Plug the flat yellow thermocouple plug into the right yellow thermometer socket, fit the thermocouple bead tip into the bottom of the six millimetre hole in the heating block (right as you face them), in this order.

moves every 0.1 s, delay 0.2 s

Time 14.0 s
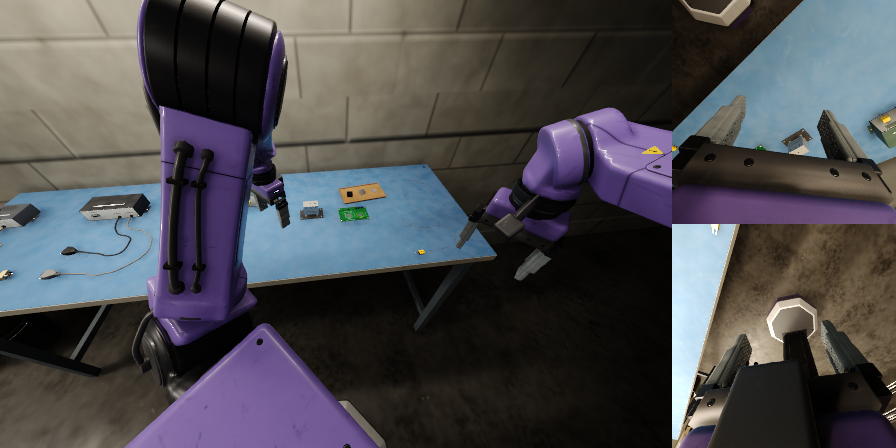C546 R572589313500600500575500433094e586527230 L454616369500600500425500567094e477513304

hold
B505500501
B517500502
B534500505
B547500507
B554500508
B553500507
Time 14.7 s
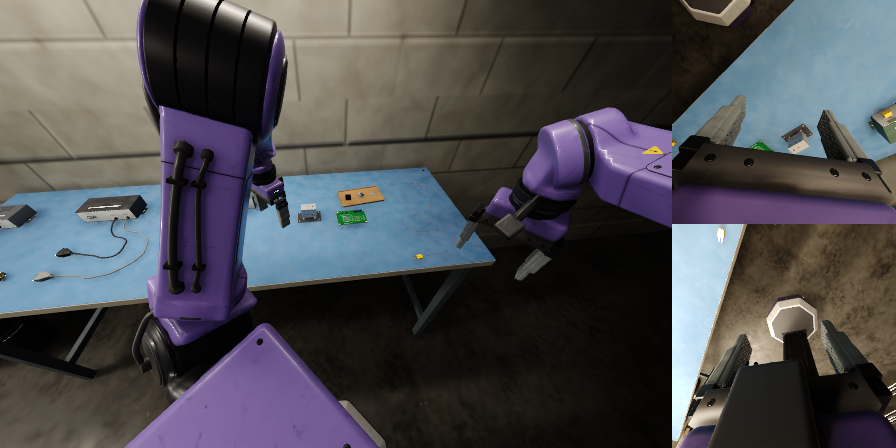C546 R572589313501600501575500433094e586527230 L454616369500600501425500567094e477513304

B545500507
B530500505
hold
hold
hold
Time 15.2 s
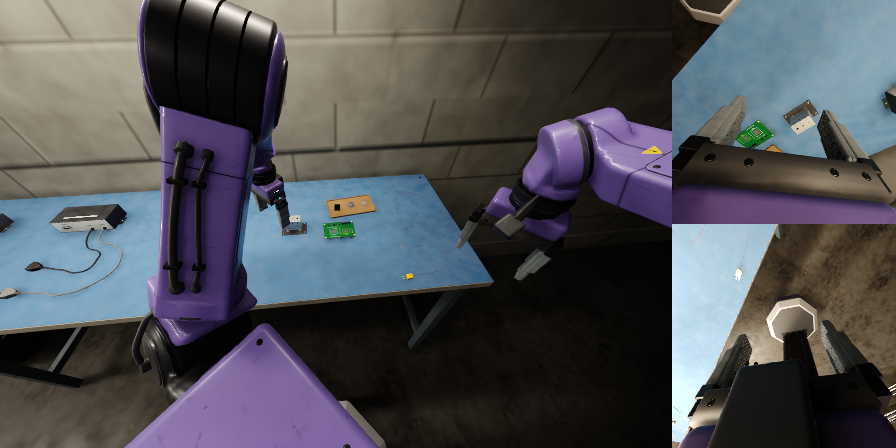C546 R571590312500600500575500433094e584526228 L453617368500600499425500567094e475513302

hold
hold
hold
hold
hold
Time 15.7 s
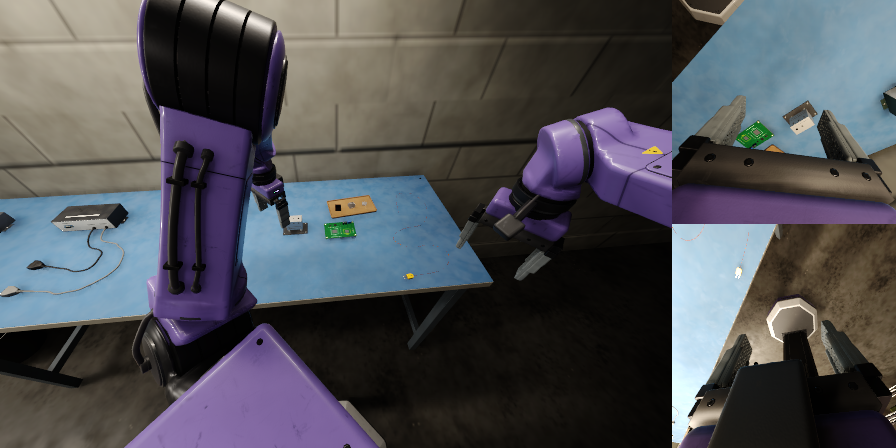C546 R572589313500600500575500433094e586527230 L454616369500600500425500567094e477513304

R499499497 L500499498500499500500
R500499493 L506501498500496500500
R501499487 L514504498500491500493
R502497473 L528507495500481500500
R503495459 L541509492500472500488
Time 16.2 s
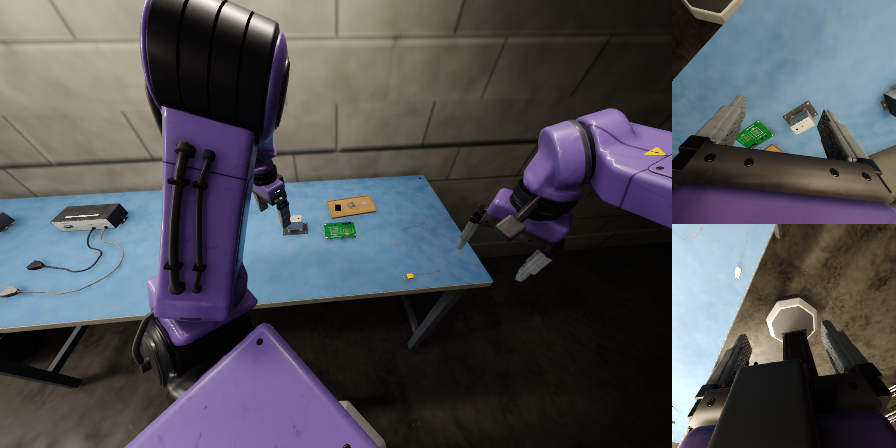C546 R572589312500600500575500433094e586526230 L455616368500600500424500565094e477513304

R503493449 L553511488500464500500
R503493447 L561513486500459500493
R503494457 L565515486500456500500e534512482
R502496471 L566516487500455499494e523508484
R501498485 L566516487500454499500e514504488
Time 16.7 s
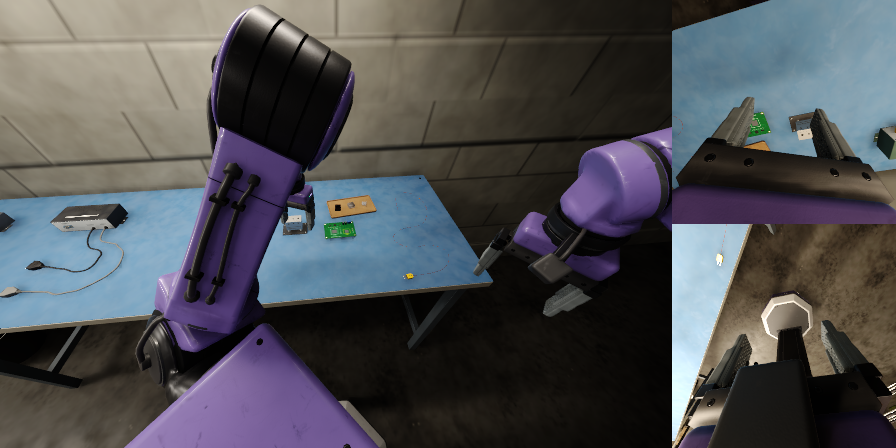C546 R573587294500600501575500433094e592522215 L474621365499600500403499524073e489517300

L562515488500457499500e507502493
L544510492500469499500e493496501
L524505496e477490510
Le465485516
Le462486518
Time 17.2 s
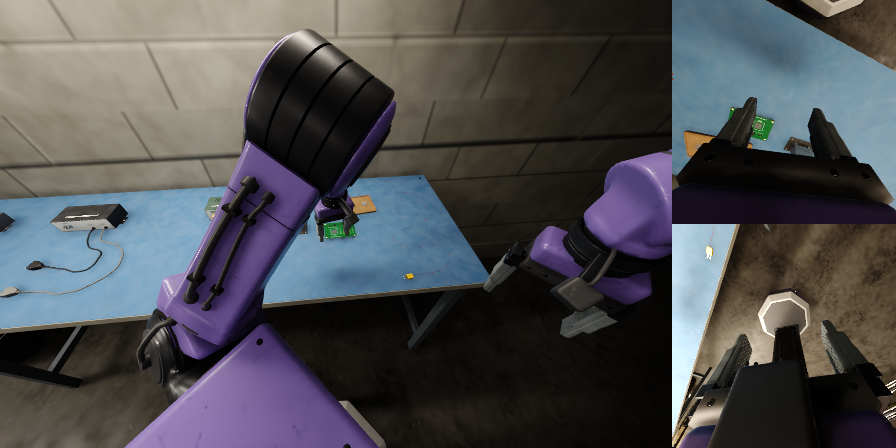C546 R573586289500600500575500433094e594522208 L498627360499600500406499466067e496519295

Le462488518
L505501499500497500493e469493516
L525505495500483500500e496501507
L546510491500469500494
L561514488500459500500
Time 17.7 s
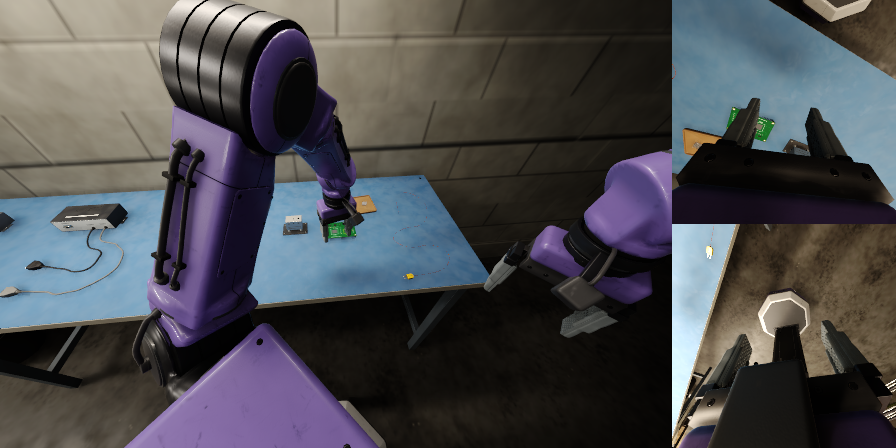C546 R573586289500600500575500433094e594522208 L500627359500600500407500463060e482514301

L567515487500456500494
L567516486500455499500e541522490
L566516486500454499494e532522497
L565517487500454499500e525522503
L565519487500455499496e524524507
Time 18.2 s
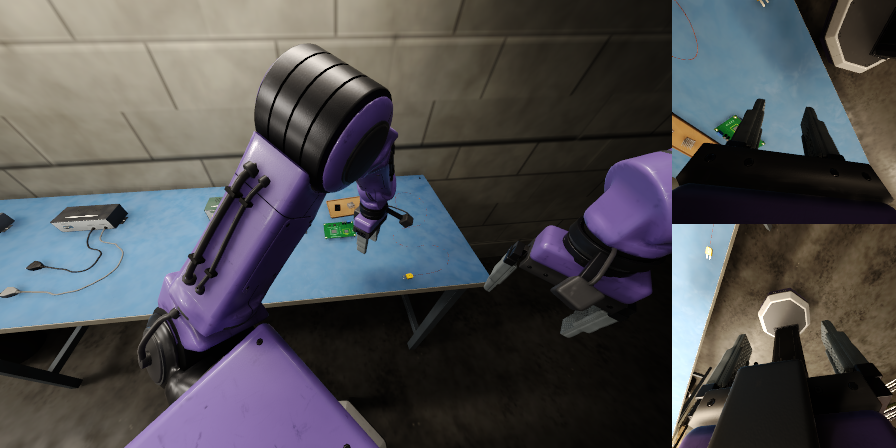C546 R573586289500600500575500433094e593522208 L525633355500600500444500417042e497521299

L563524487500459499500e523528510
L559530488501463499500e524532512
L550537490501471500500e525537510
L540539492501478500500e522536510
L527533495500486499500e515530510
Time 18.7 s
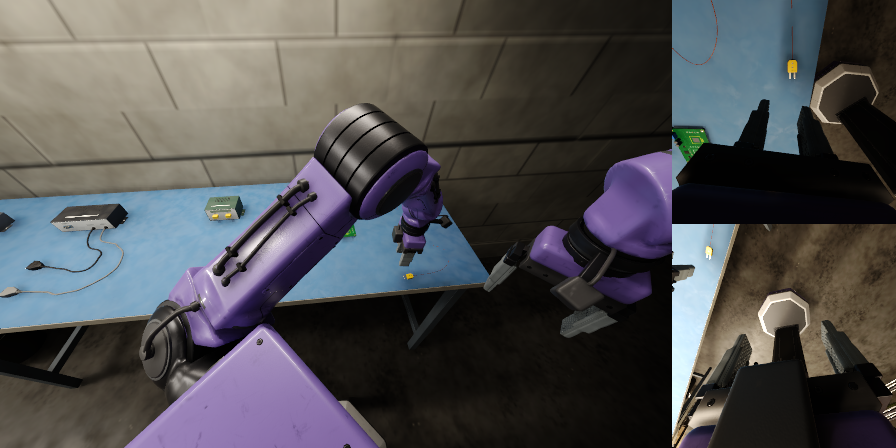C546 R573587289500600500575500433094e594522208 L552643349500600500502500400038e508532301

L517523497500491499500e509520508
L508511499
L503504500
L501501500
hold
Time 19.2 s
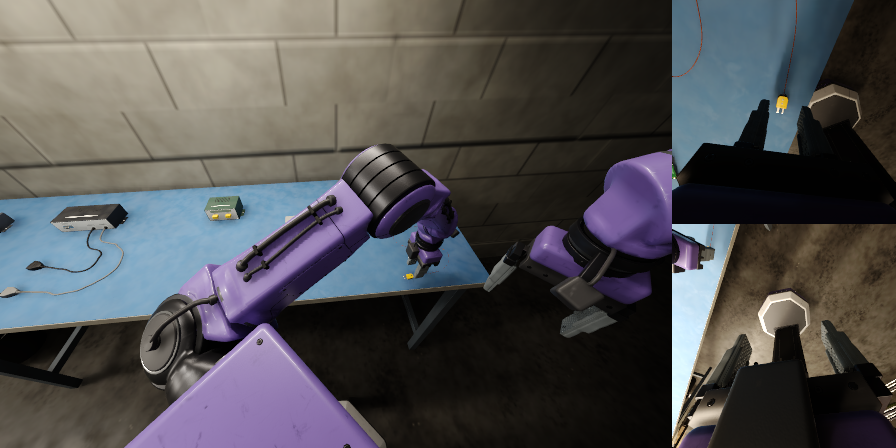C546 R573587289500600500575500433094e594522208 L561654347500600500520500402038e514544305

hold
L499506501
L499512501
L499523501500501500500
L500529502
L500528501
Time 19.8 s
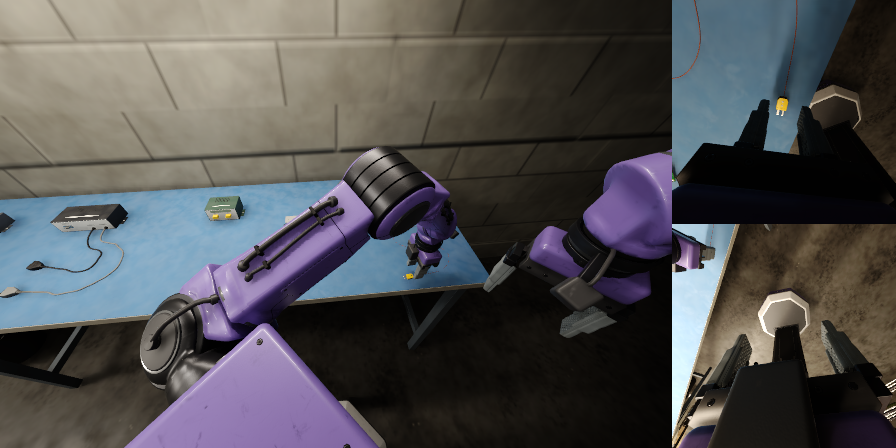C546 R573587289500600500575500433094e594522208 L561656348500600500520500402038e515545305

L500521501
L500511500
hold
hold
L499503500500500500500
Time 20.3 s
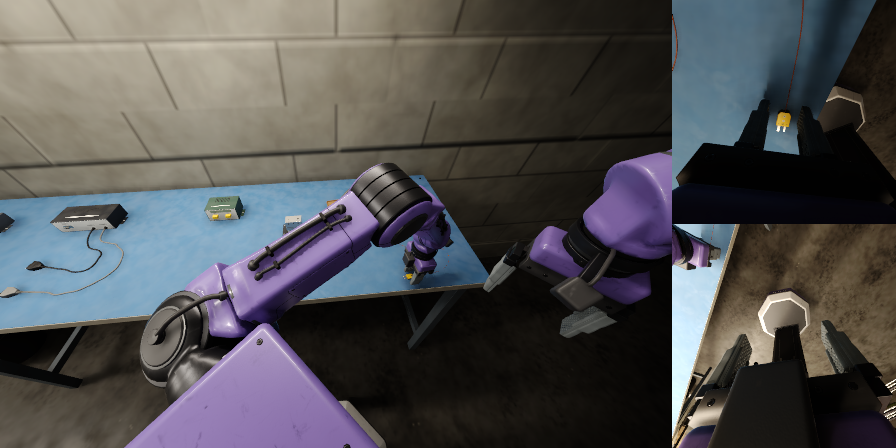C546 R573587289500600500575500433094e594522208 L562665348500600500519500402038e517552308

hold
hold
L499503499500500500462
hold
hold
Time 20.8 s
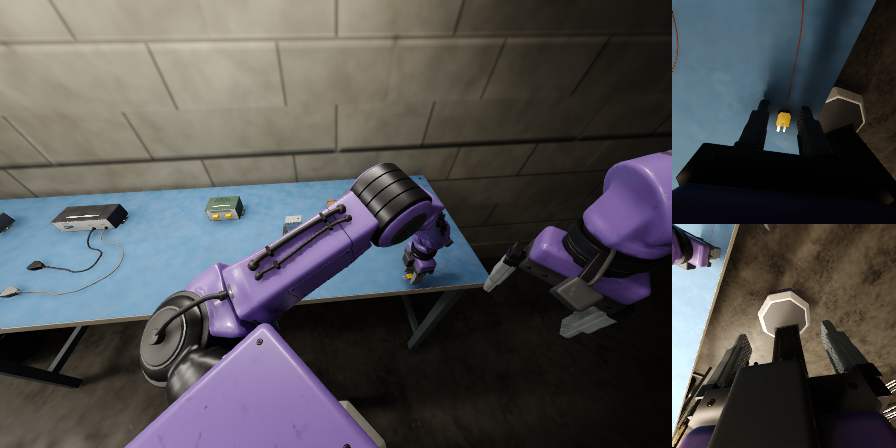C546 R573587289500600500575500433094e594522208 L562665349500600500519500402038e517552308

hold
R500500500
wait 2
L495499499500501500500
L490493499500502500500
L479482498500504500500
L469470498500506500500
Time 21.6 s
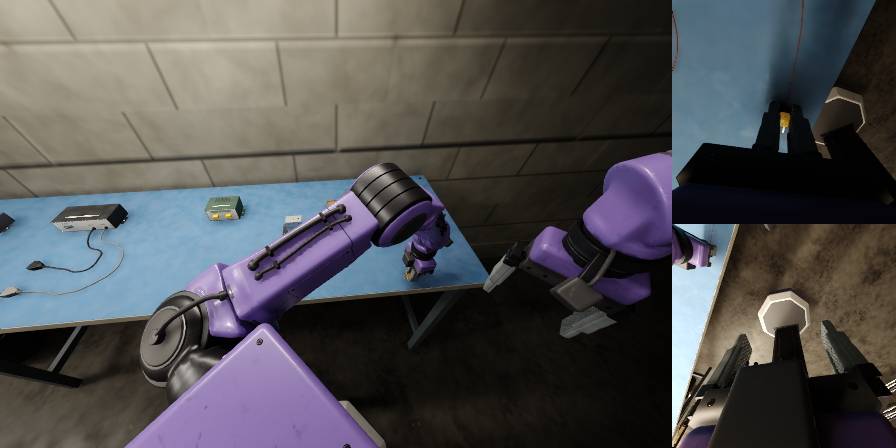C546 R573587288500600500575500433094e594522208 L561665348500600500519500402015e517552308

L457463496500508500500
L449462495500510500500
L442467495499513501500
L437476494499514501500
L433486494499516501500
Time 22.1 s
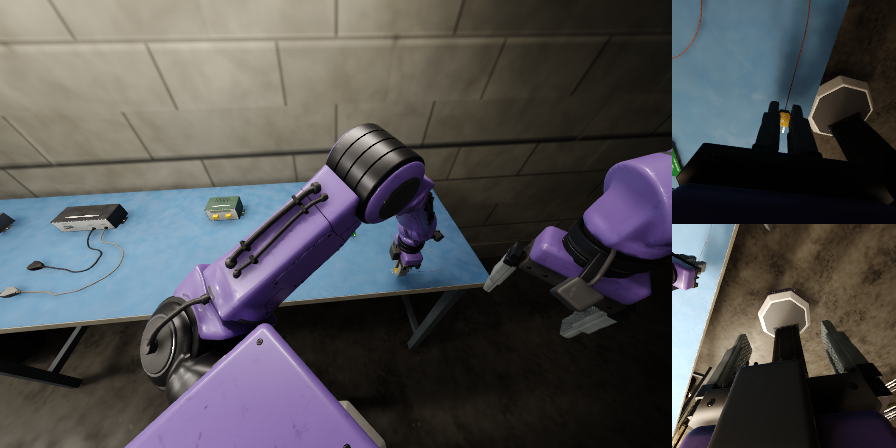C546 R573587288500600500575500433094e594522208 L548654347501600501510501400015e509536306

L432493494500516501500
L431497494500517501500
L431499494500516501500e457482511
L430500494500517501500
L431500494500516501500
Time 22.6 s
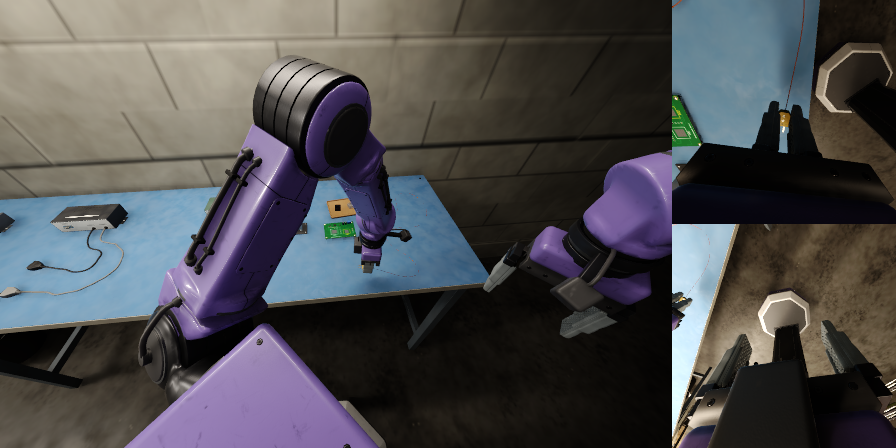C546 R573587288500600500575500433094e594522208 L520647345501600501487501401015e492522307

L430500494500517501500
L431500494499516501500
L430500494499517501500
L431500494500517501500
L430500494500517501500
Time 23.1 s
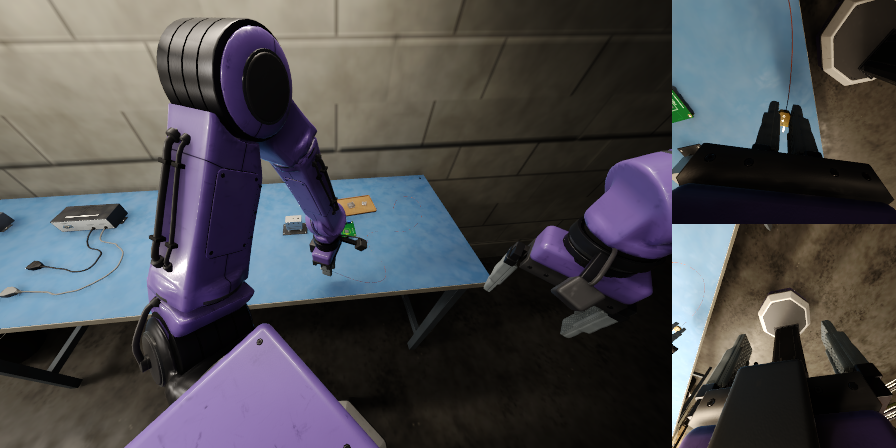C546 R573586288500600500575500433094e594522208 L491647342501600501464501407015e473516311

L430500494500516501500
L430500494500516501500
L431501495500517501500
L431501498500517501500e466501493
L431501503500517501500e479502497
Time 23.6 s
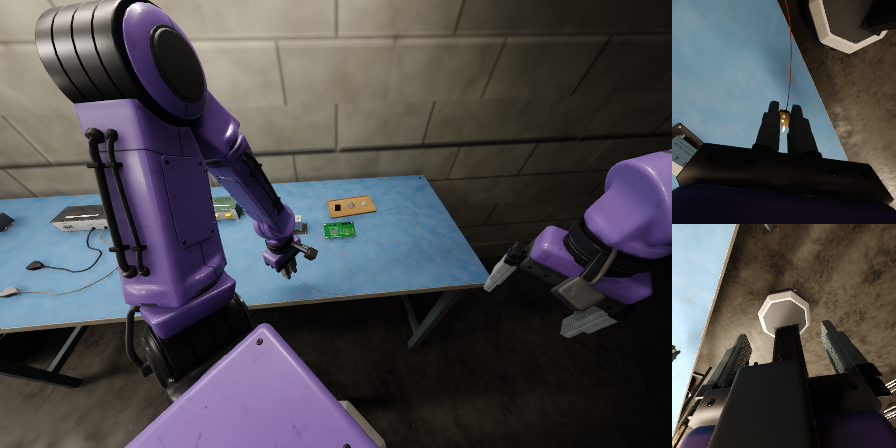C546 R573586288500600500575500433094e594522208 L462647340501600500442501418015e452514311

L431501512500517502500e486505503
L433502521500518502500e485510509
L438503531500518501500e480515514
L442505539500518501500e478519518
L448505547501517501500e482522523
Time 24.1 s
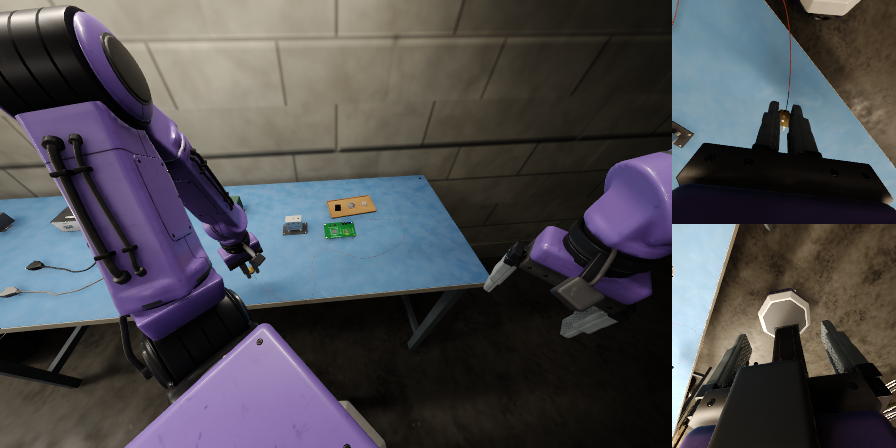C546 R573586288500600500575500433094e594522208 L434648342501600500423501436015e439516310

L454506553501516501500e489526528
L460506558501515501500e496529533
L465506560501514501500e500533535
L467506561501514501500e501536535
L467506562501514501500e494539530
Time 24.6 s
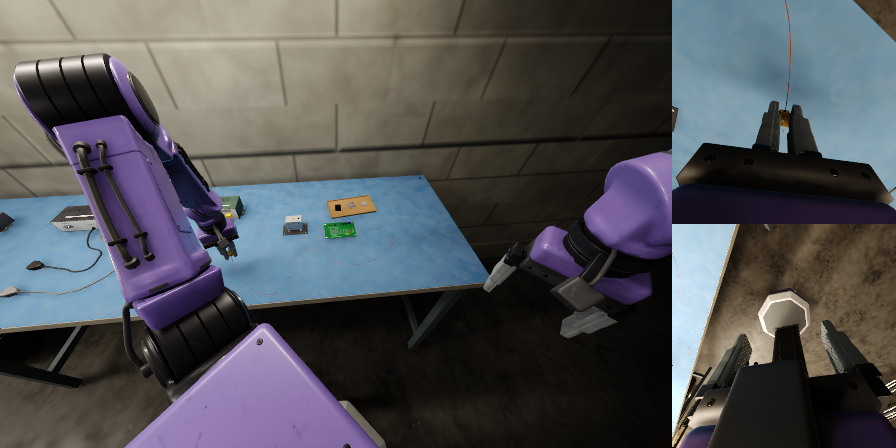C546 R573586288500600500575500433094e594522208 L413650361501600499410500457015e432525320

L467506562501515500500e486544526
L468507561501514500500e480548521
L472510556501513500500
L478512550501511501500
L485512538501509501500
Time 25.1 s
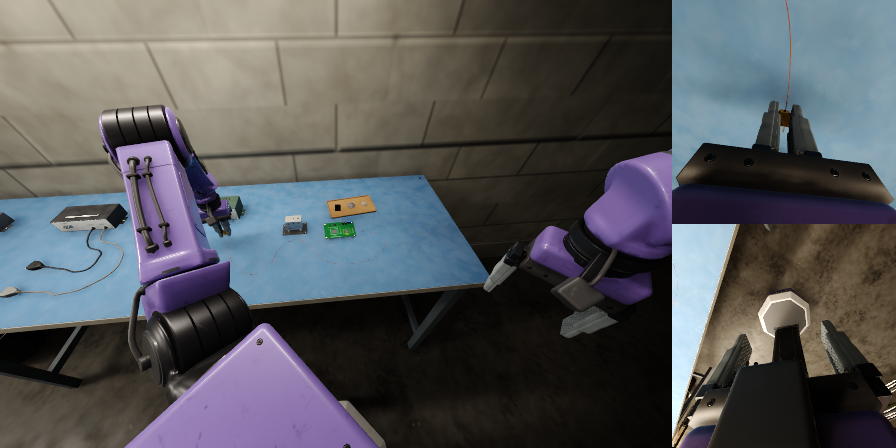C546 R573586288500600500575500433094e594522207 L399653387501600499403500477015e429542332

L491510526502506501500
L496506514
hold
hold
hold
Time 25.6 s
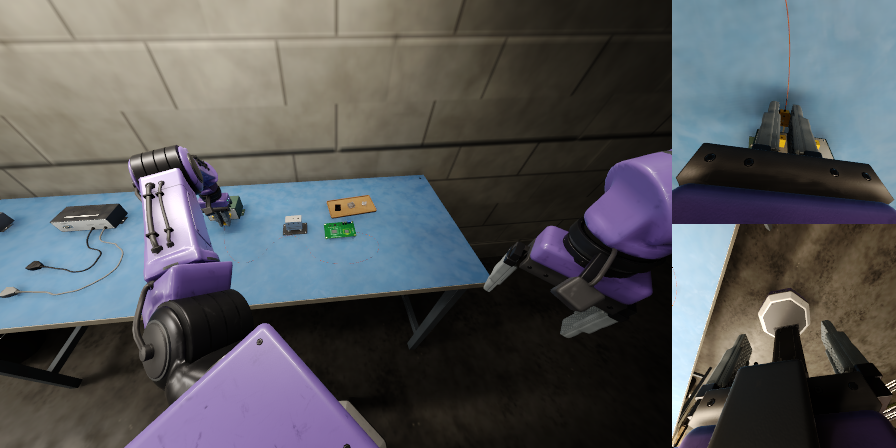C546 R573586288500600500575500433094e594522207 L392658402500600500401500489015e424560337

hold
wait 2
L500499502
L499498503499501500500
L499499504
L499501504
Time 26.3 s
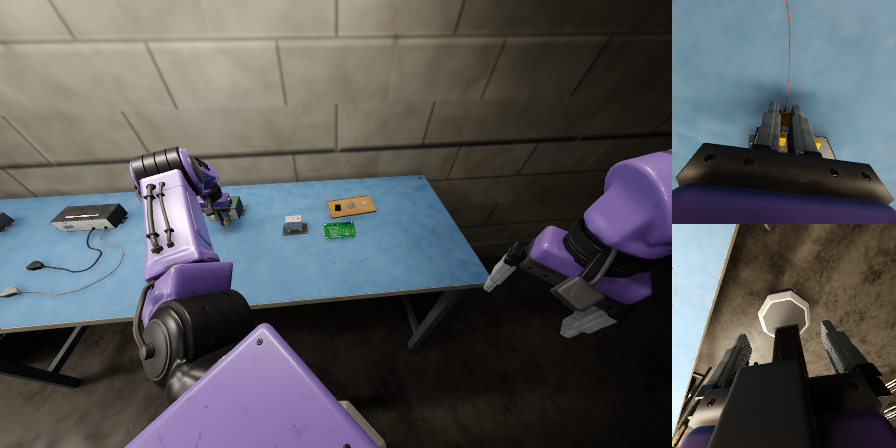C546 R573586288500600500575500433094e594522208 L392658403500600500401500489015e423560337

hold
L500502503
L500501503
L500500504
hold
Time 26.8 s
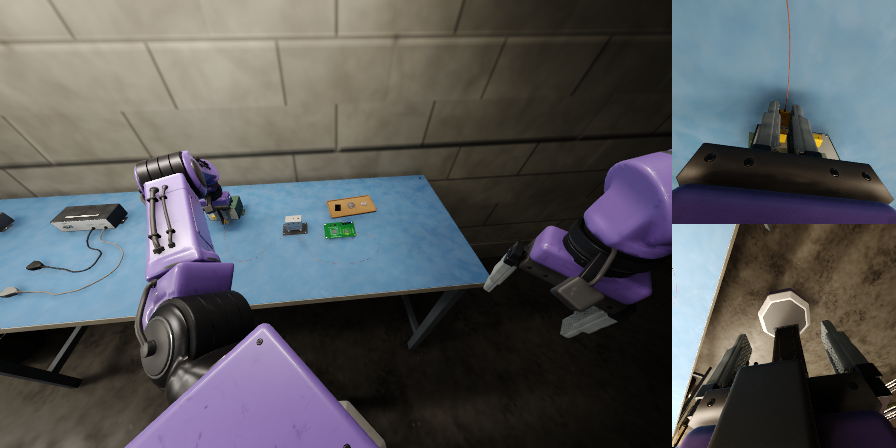C546 R573586288500600500575500433094e594522207 L392658404500600499400500490015e423563338

hold
hold
L500500503
L500500506
L499500508
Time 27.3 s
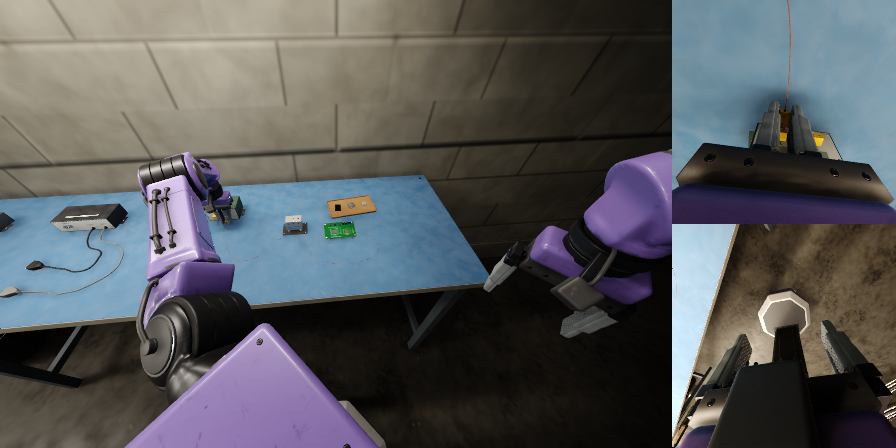C546 R573586288500600500575500433094e594522208 L392659405500600499400500490015e423564338

L499500509
L499500509
hold
L499500508
hold
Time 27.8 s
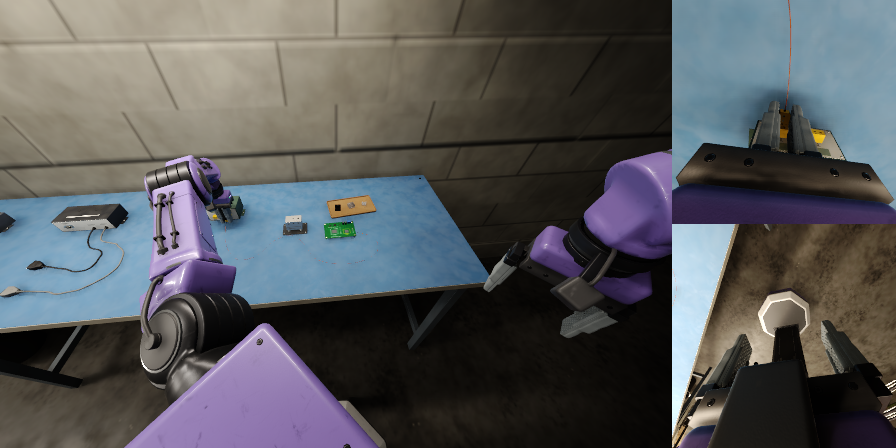C546 R573586289500600500575500433094e594522208 L391659407500600498400500490015e423568339

L500500502
L500500498
hold
hold
hold
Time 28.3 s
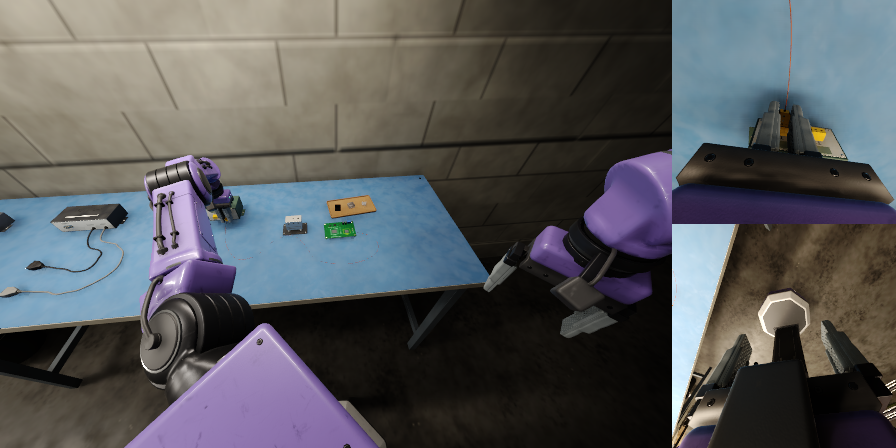C546 R573586288500600500575500433094e594522208 L392659407500600499401500490015e424568339

hold
L501500498500500499519
L501500499
hold
L500498500
L500493499
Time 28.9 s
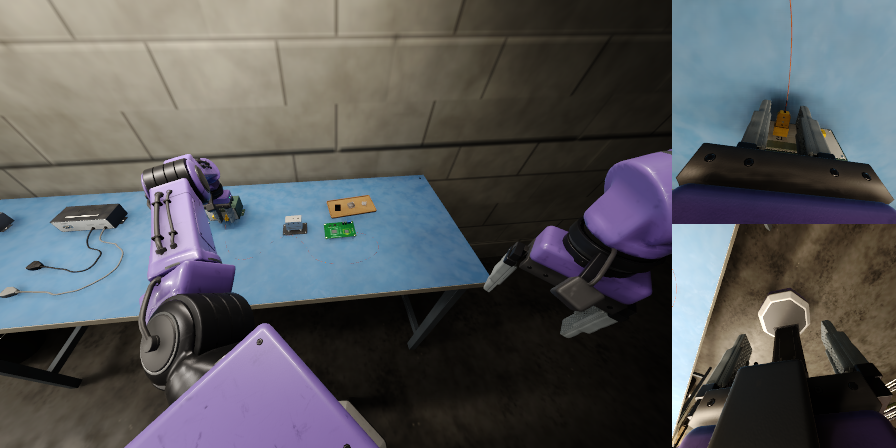C546 R573586288500600500575500433094e594522208 L392659407500600500401500490034e423567338

L500485498
L501471497
L506459496500499500500
L524461495500494501500
L544471493500489501500
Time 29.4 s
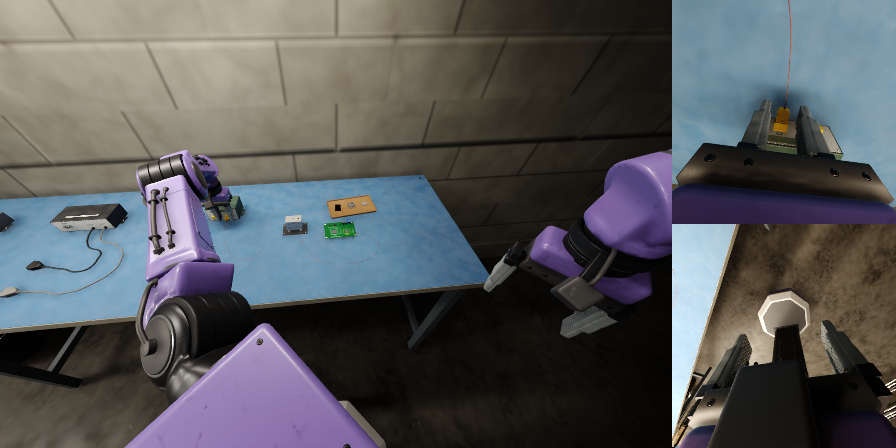C546 R573586288500600500575500433094e594522207 L392655406501600500401501490034e423563337

L560486493499484500500
L568495494499483500500
L570500494499482500500
L571502494499482500500
L570502493500482499500
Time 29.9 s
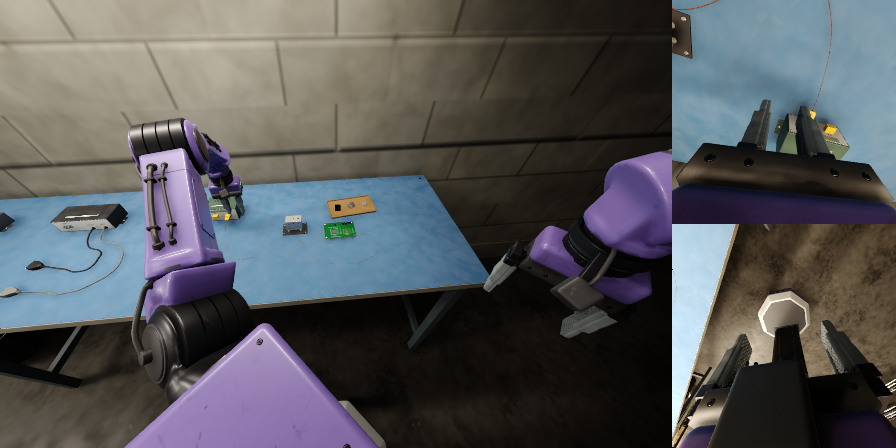C546 R573586288500600500575500433094e594522208 L409643405500600500403500475034e433546336

L571502493500482499500
L571501494500482499500
L571502494500482500500
L571502494500482500500
L570502494500483500500
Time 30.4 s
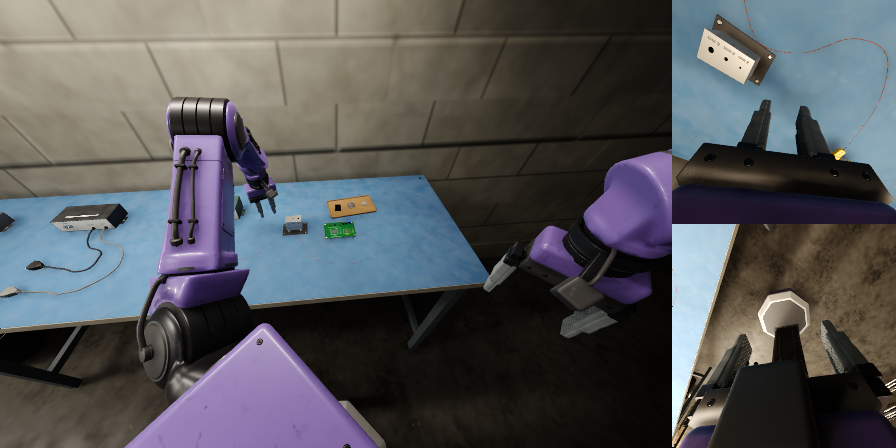C546 R573586288500600500575500433094e594522208 L439644402500600500413500450034e452538336

L570501494500483499500
L570501494500483499500
L570502494500482499500
L570502494500482499500
L571502495500482499500
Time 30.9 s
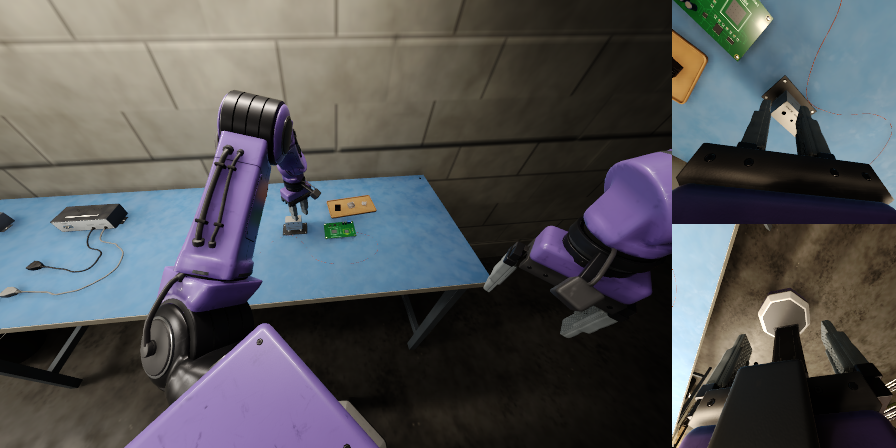C546 R573586288500600500575500433094e594522208 L469645400500600500429500429034e472537334

L570502494500482500500
L570502494500482500500
L570502494500482500500
L566501495500484499500
L560501495500485499500
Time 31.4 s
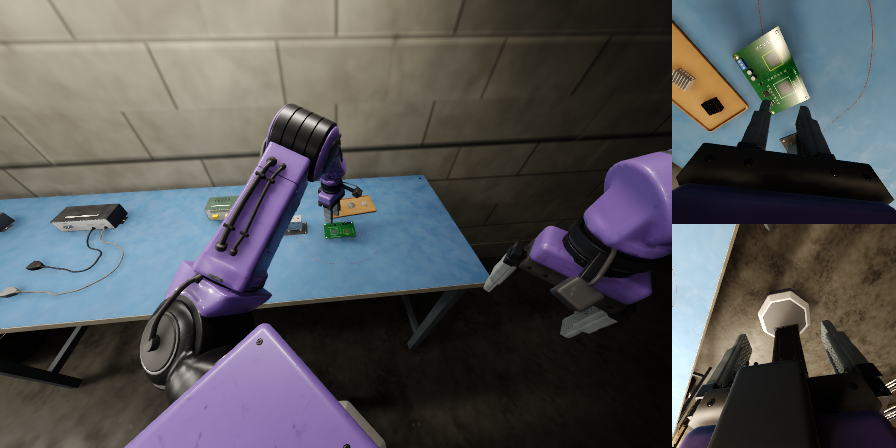C546 R573586288500600500575500433094e594522208 L499646397500600500451500413034e489542330

L545501496500489499500
L531501497500492500500
L516501499
hold
L501500500
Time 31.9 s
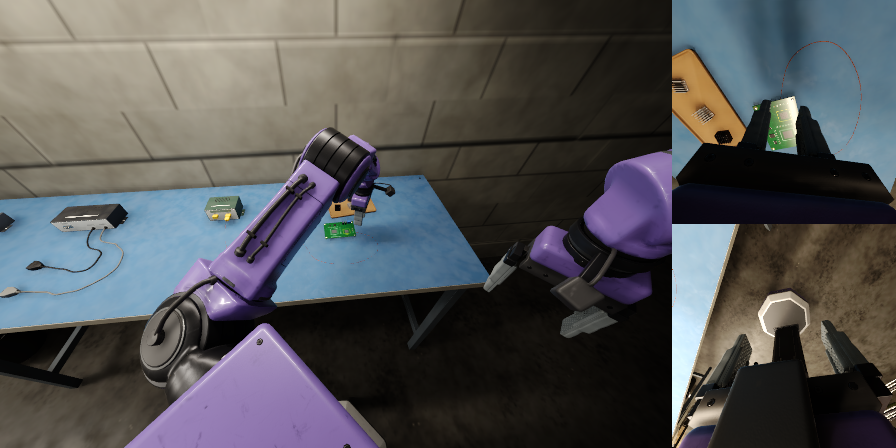C546 R573586288500600500575500433094e594522208 L522647396500600500469500405034e499549327

hold
hold
L500504501500499499477
L500510502
L500521502
L500531501
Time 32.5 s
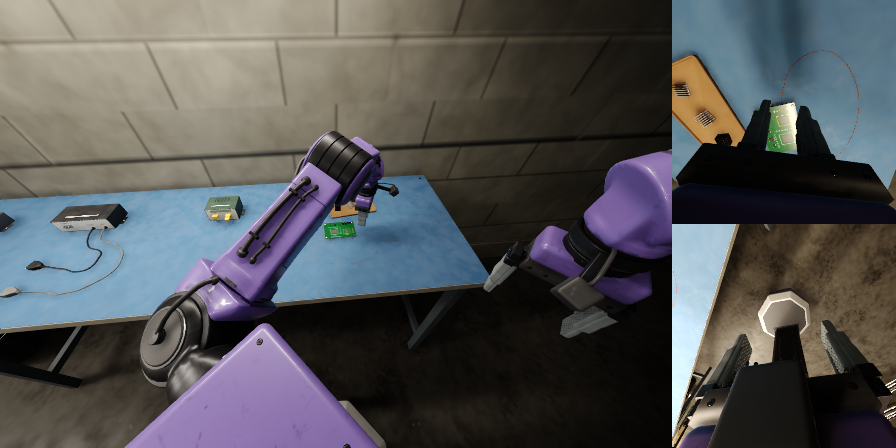C546 R573586288500600500575500433094e594522208 L524647396500600500471500404030e500550327

L500538500
L500539500
L500532500
L500522500
L500511500
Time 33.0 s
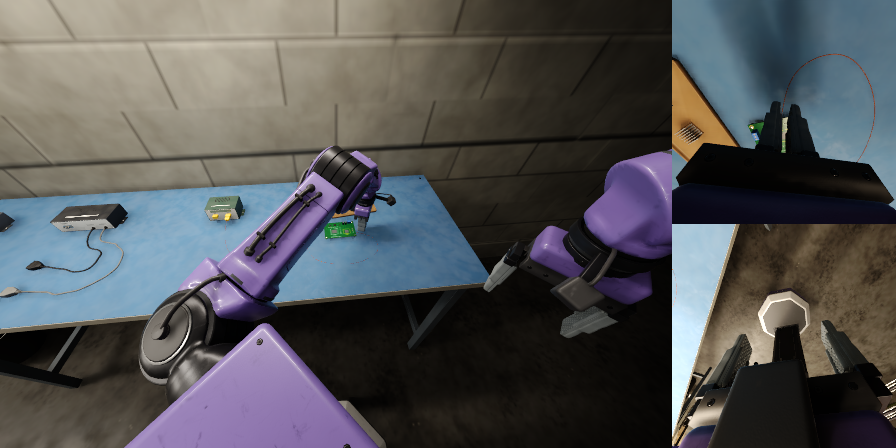C546 R573586288500600500575500433094e594522208 L524659396500600500471500404011e501558330

hold
hold
hold
hold
L500501500500500500497
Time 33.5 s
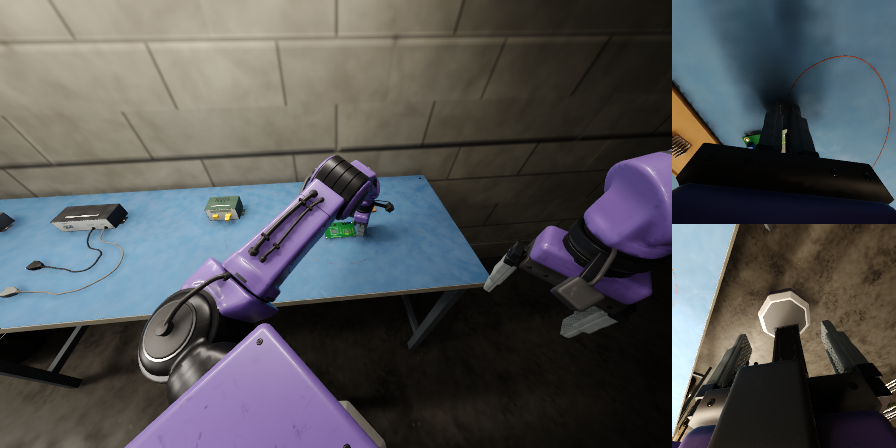C546 R573586288500600500575500433094e594522208 L524665396501600500471500404011e501562331

hold
L500501500501500500497
hold
L500501500500500500500
hold
hold
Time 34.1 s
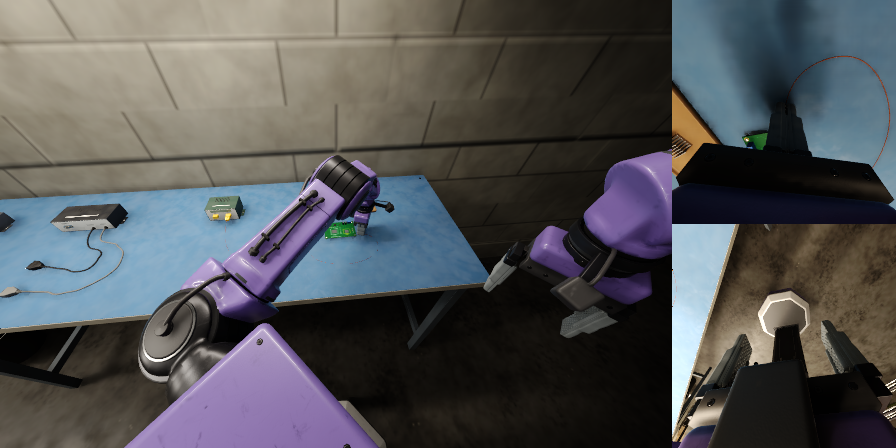C546 R573586289500600500575500433094e594522208 L524665396500600501471501404001e501562331

hold
L505499499
L511498497
L522498493
L531498490
L538499487
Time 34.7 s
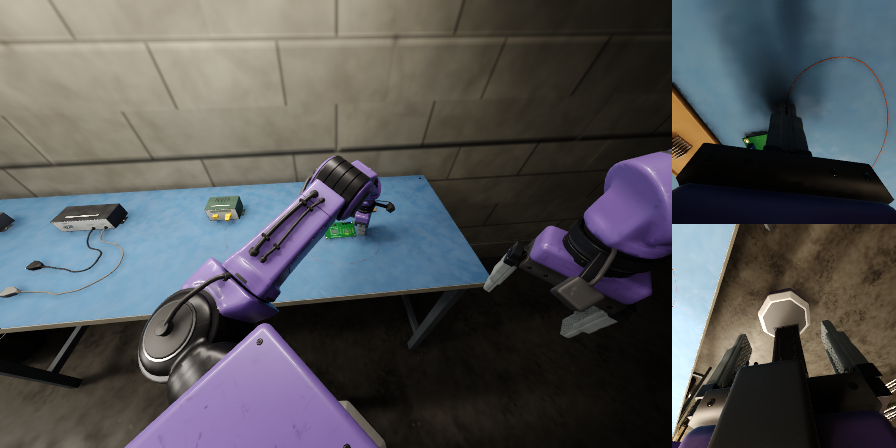C546 R573586288500600500575500433094e594522208 L525665396500600500471500404001e501562331

L539499487
L532499490
L523499493
L512500496
hold
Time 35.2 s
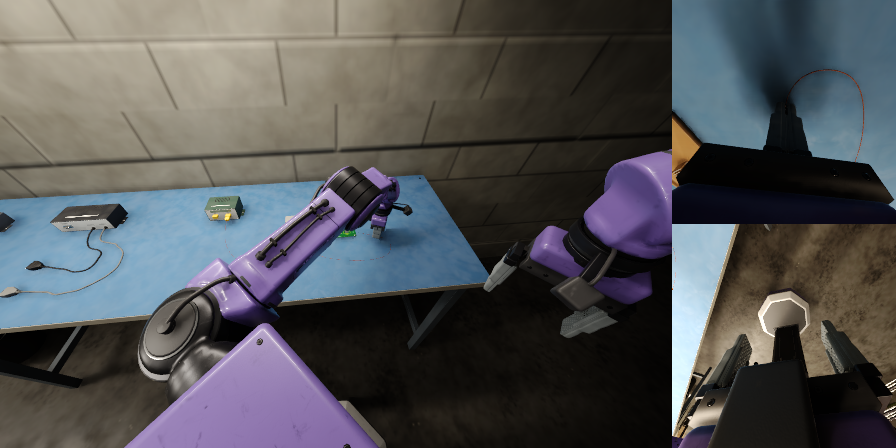C546 R573586288500600500575500433094e594522208 L539664391500600500471500404001e506566327

hold
hold
L500495500
L500489500
L500477500
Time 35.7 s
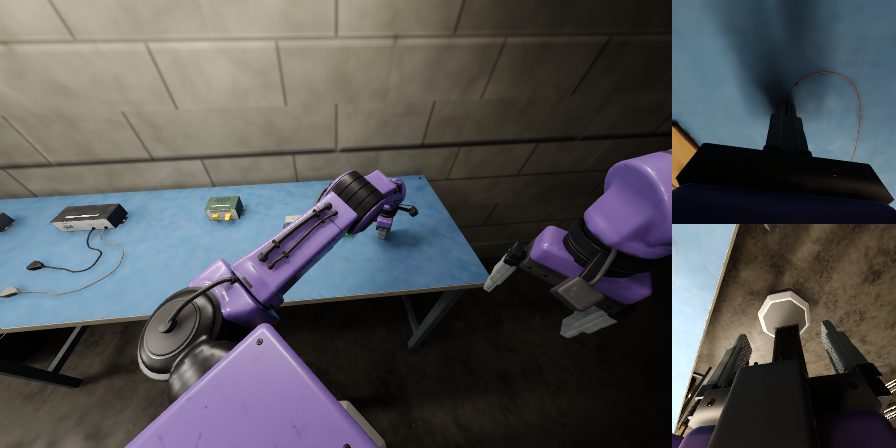C546 R573586288500600500575500433094e594522208 L542664390500600500471500404001e507567327

L497467500500500499500
L489459501499497494500
L478458502498494487500
L465464505498490480500
L456471506497488475500e448449512
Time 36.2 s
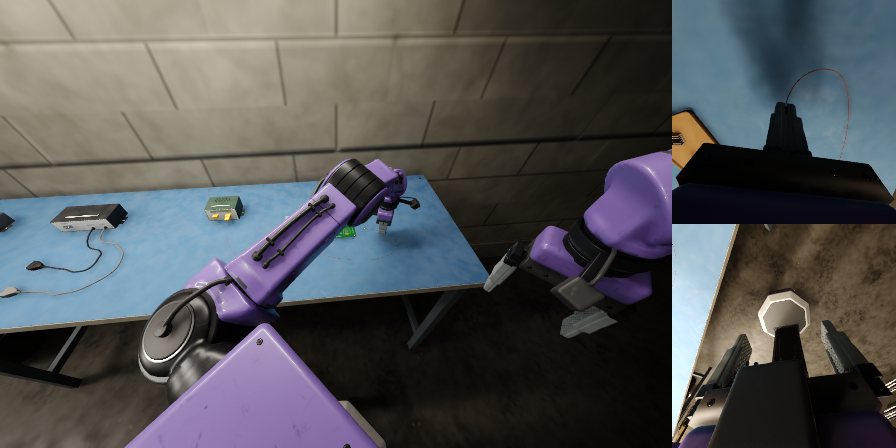C546 R573586288500600500575500433094e594522208 L541654390502600500472501404001e506558325

L450476506497487472500
L449478506497487471500
L449479506497487471500
L449480507498487471500
L448482508499487471500
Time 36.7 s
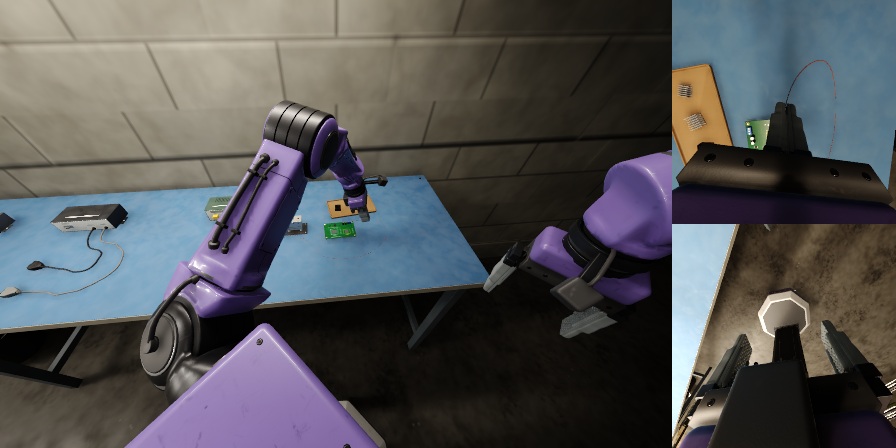C546 R573587288500600500575500433094e594522208 L524642393537593500490505401001e484538330

L447484508500487470500
L447487508501488470500
L447489508502488471500
L447491509504489471500e425532489
L447493509505489472500e442532490
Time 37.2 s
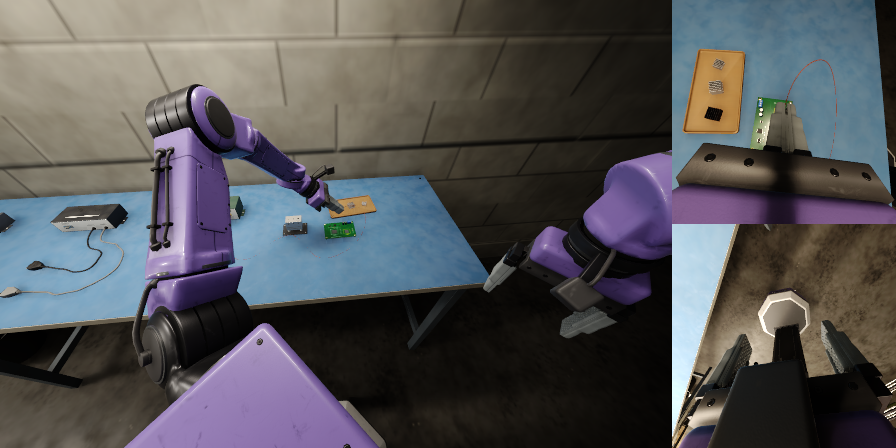C546 R573587288500600500575500433094e594522208 L502634396572569510511504401001e443537334

L447495509506489472500e459530493
L447495509506489473500e472528497
L449495509506490475500e480527499
L453495509506491478500e485527501
L463496507505493483500e489522501
